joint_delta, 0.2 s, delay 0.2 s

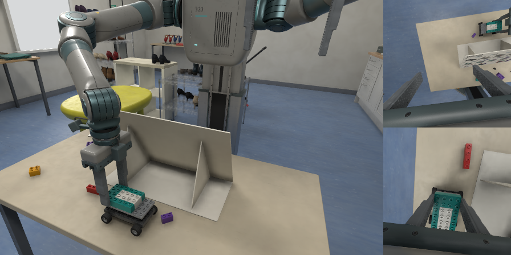R joints 81 15 -110 71 88 -65 -32, 676 -75 815, 0 0 -100, -100 0 0, 63. L joints 114 50 -95 107 109 -98 58, 552 286 1214, 0 0 -100, 0 -100 0, 128. Torso joints 781. Base. Camera 1050 301 1249, -84 -34 -42, -39 92 3

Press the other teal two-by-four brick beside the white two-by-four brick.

R502501499505499500503511 L501501501503501500501500 B500500500
